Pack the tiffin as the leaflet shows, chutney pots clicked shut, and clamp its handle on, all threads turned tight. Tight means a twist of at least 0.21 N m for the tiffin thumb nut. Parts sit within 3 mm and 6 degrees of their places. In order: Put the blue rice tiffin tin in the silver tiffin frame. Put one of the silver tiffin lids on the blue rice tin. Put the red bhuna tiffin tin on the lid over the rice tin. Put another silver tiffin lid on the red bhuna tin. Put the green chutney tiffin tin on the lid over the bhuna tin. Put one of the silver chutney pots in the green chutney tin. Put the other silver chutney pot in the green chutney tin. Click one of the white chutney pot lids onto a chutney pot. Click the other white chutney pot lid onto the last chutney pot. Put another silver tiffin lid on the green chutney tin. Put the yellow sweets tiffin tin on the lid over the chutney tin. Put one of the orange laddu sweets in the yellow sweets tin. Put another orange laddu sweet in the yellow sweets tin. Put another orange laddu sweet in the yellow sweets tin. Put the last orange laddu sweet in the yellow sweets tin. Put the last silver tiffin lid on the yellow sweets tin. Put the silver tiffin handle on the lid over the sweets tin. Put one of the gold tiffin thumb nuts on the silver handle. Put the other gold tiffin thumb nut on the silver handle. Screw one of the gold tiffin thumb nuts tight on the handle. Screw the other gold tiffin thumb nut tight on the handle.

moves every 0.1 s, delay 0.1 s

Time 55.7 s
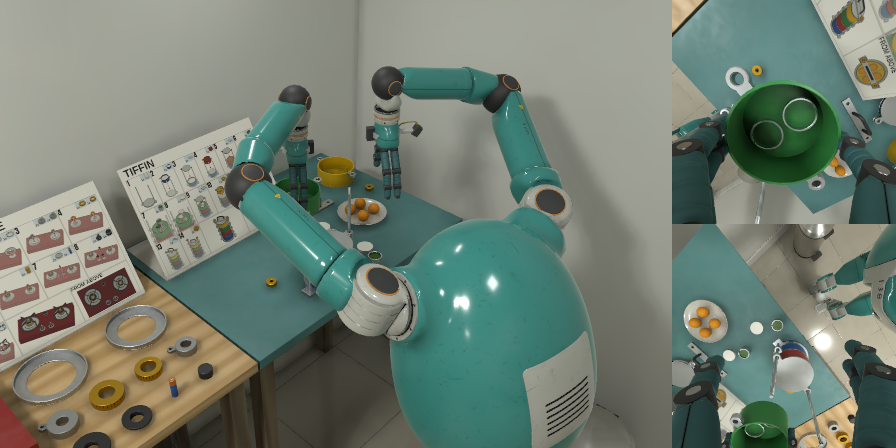C534 R534698594500600500519500402126t500424646i512574647m488574646e601659618 L483710598499600500486500599109t500563647i512437648m488437648e462668528

L535464471499498499500
L535477471499498500500
L532490473499498500500
L520498483
L509499493
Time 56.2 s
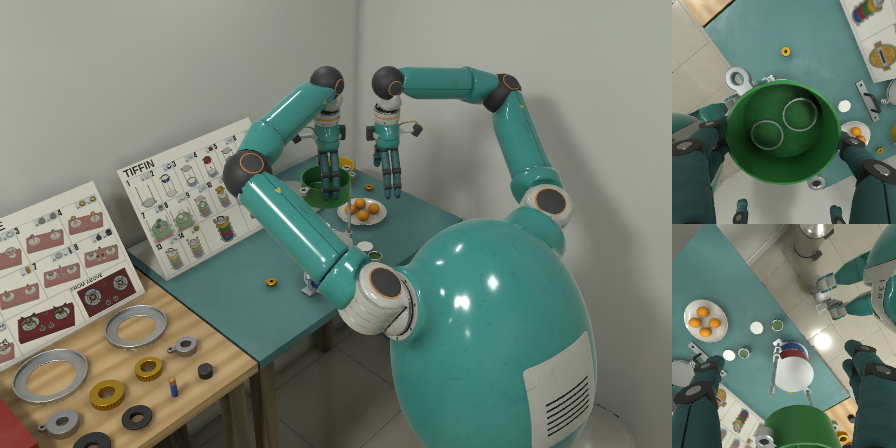C534 R534699594500600500519500402126t500424646i512574647m488574646e601658618 L501696582499600500482500598109t500563647i512437648m488437648e463657521

hold
hold
L500500500
hold
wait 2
L499511503501500500500
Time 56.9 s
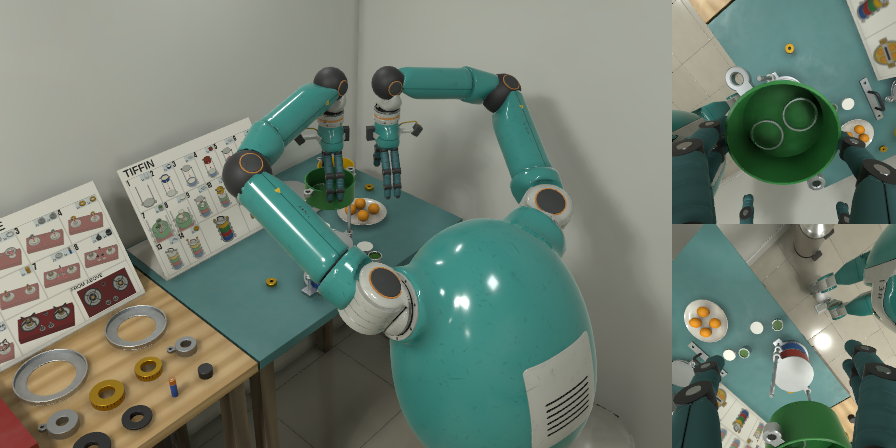C534 R534699594500600500519500402126t500424646i512574647m488574646e601658618 L502696581500600499482501598109t500563647i512437648m488437648e463657521

L499521505
L499525504
L500522502
L500514500
hold
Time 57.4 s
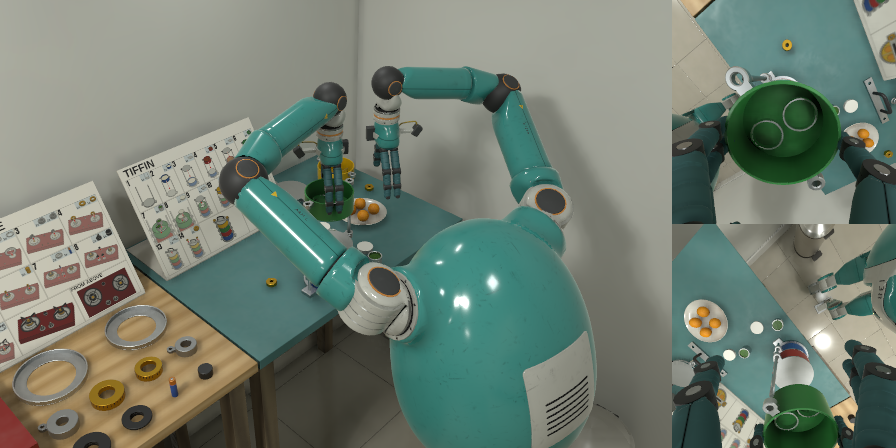C534 R534699594500600500519500402126t500424646i512574647m488574646e601658618 L502706583500600500482500598109t500563647i512437648m488437648e461661522

hold
hold
hold
L500502500
L500504500
L500505500
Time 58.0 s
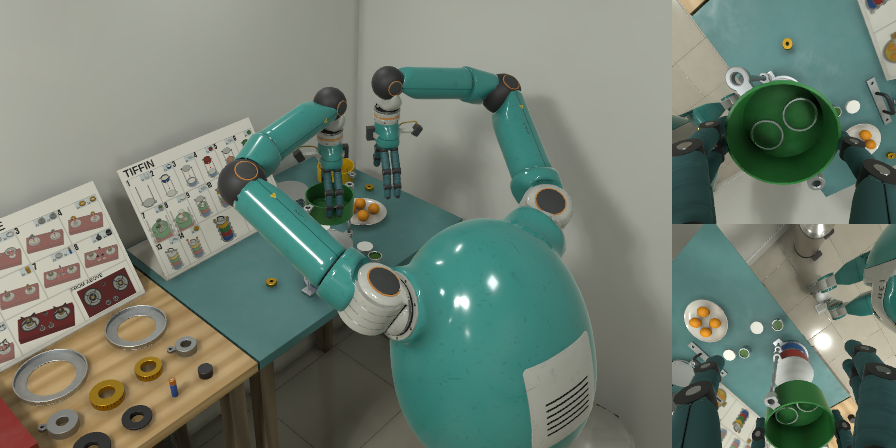C534 R534699594500600500519500402126t500424646i512574647m488574646e601658618 L502708583500600500482500598108t500563647i512437648m488437648e461662522

L500505500
L500505500
L500505500
L500505500
L500506500
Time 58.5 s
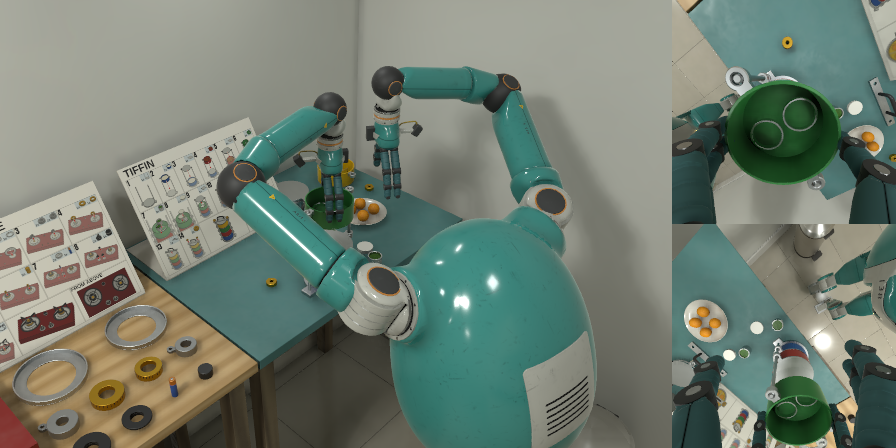C534 R534699594500600500519500402126t500424646i512574647m488574646e601658618 L502711583500600500482500598108t500563647i512437648m488437648e460663522

L500505500e499499498
hold
hold
hold
hold
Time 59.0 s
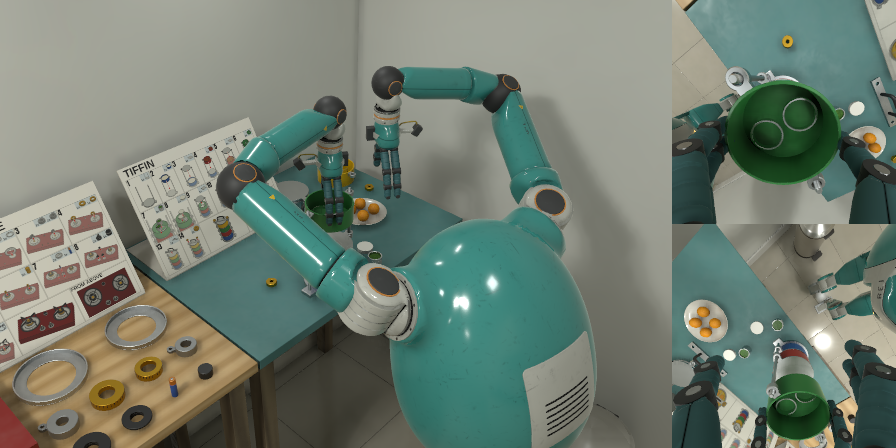C534 R534699594500600500519500402126t500424646i512574647m488574646e601659618 L502713583500600500482500598108t500563647i512437648m488437648e460663521

L500511500
L500523500
L500530500
L499530501
L500525500
